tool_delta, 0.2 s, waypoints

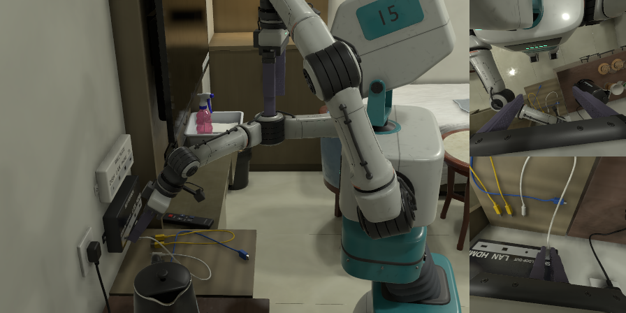R -293 773 1208, -57 82 4, -7 0 -100, 11. L 77 400 1176, 0 100 0, -23 0 -97, 128. Base. Camera 909, -2 42 91, 100 4 0

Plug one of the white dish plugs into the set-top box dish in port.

R497500503500499500489 L498500501500500500500
